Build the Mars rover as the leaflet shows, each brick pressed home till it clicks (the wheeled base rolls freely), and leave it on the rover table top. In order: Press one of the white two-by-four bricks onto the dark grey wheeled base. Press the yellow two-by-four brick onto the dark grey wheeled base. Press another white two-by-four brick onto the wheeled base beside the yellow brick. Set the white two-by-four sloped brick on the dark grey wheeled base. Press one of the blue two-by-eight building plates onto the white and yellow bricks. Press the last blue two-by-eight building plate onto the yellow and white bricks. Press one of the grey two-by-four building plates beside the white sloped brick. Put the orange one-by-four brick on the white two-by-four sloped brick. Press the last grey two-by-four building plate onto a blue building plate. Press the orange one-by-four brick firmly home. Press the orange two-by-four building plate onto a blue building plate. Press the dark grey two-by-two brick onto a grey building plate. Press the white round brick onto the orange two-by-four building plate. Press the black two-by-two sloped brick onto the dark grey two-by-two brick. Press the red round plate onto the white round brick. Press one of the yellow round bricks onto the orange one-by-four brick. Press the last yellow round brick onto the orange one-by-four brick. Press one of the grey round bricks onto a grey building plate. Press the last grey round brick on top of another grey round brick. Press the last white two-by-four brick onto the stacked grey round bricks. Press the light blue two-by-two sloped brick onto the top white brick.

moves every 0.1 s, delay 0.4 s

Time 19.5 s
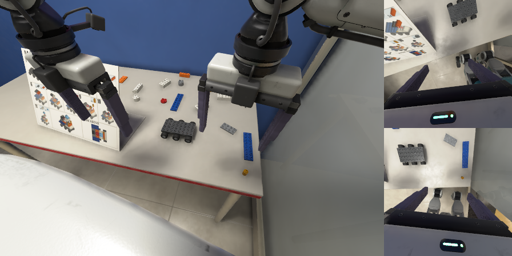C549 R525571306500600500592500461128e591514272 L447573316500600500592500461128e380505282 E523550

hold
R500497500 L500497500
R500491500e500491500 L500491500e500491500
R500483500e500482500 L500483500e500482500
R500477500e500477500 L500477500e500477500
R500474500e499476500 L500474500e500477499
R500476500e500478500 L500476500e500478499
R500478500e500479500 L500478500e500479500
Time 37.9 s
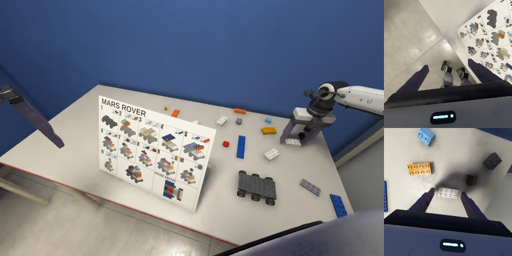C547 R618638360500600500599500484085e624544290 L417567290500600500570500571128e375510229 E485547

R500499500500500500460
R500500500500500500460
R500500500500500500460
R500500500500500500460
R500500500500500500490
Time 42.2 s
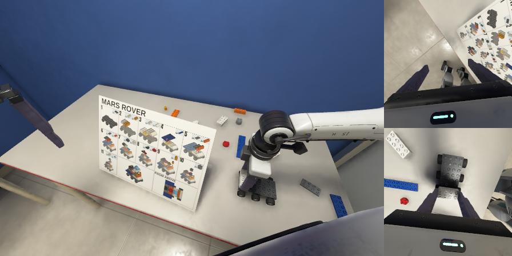C547 R549629311500600500472500404062e620544295 L417567290500600500570500571128e375510229 E485547

hold
hold
hold
R501501500500499500500
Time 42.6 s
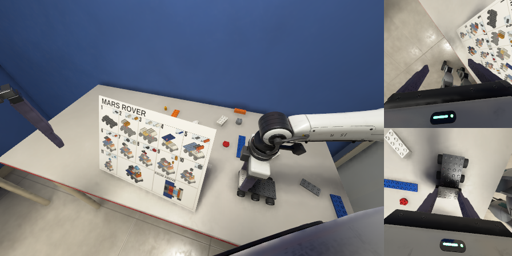C547 R549630311500600500472500404062e620544295 L417567290500600500570500571128e375510229 E485547

R501499500
R500498499
hold
R499501500
R500503500
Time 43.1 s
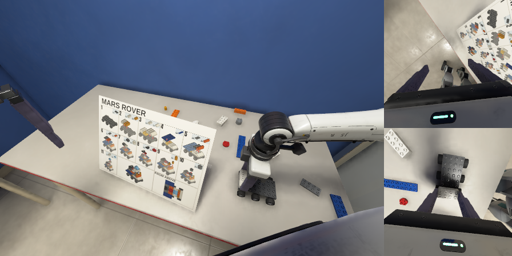C547 R549630311500600500473500404062e620544295 L417567290500600500570500571128e375510229 E485547

R500503500
hold
hold
hold
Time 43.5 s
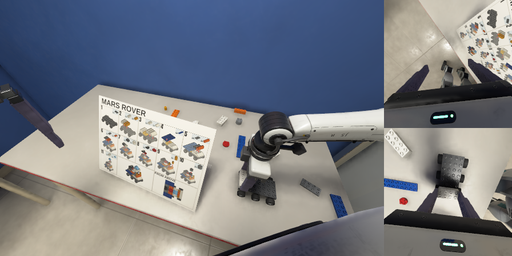C547 R549630311500600500473500404062e620544295 L417567290500600500570500571128e375510229 E485547

hold
R501500500
R501498500499501500500
hold
R500499500
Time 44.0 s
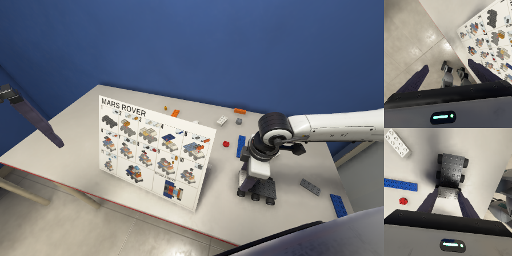C547 R549630311500600500473500404062e620544295 L417567290500600500570500571128e375510229 E485547

R500501500
R500504500
R500507500
R500510499
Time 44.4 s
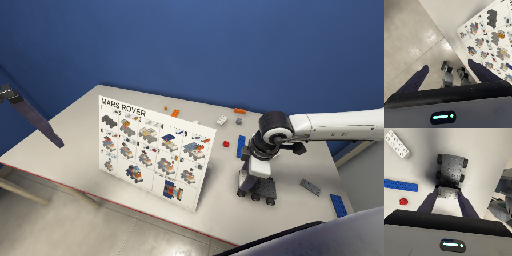C547 R549630311500600499472500404062e620544295 L417567290500600500570500571128e375510229 E485547

R501514499
R502516499
R502514499
R502510499
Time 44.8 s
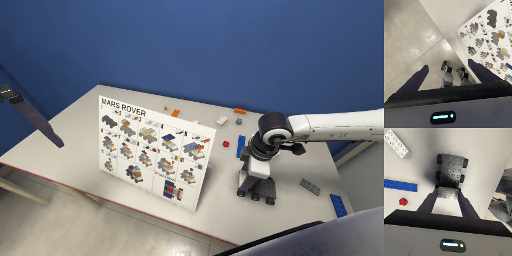C547 R549631311500600500472500404062e620544295 L417567290500600500570500571128e375510229 E485547

R502505499
R502499499
R501498499
hold
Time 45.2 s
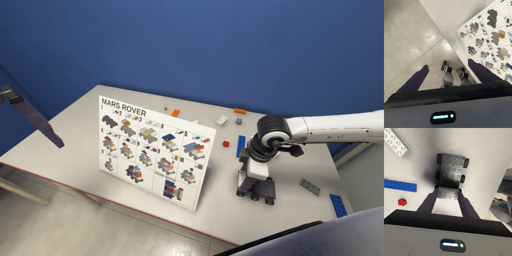C547 R549632312500600500472500404062e620545296 L417567290500600500570500571128e375510230 E485547

hold
hold
R500500500500500500513
hold
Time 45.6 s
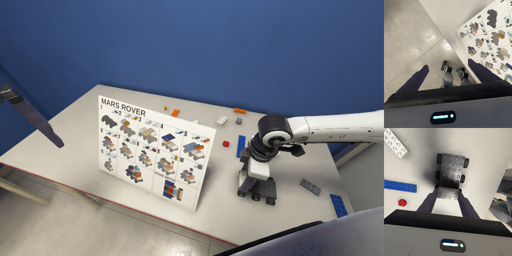C547 R549632311500600500472500404062e620545295 L417567290500600500570500571128e375510229 E485547

hold
hold
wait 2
R500498500
R501487501500501500500
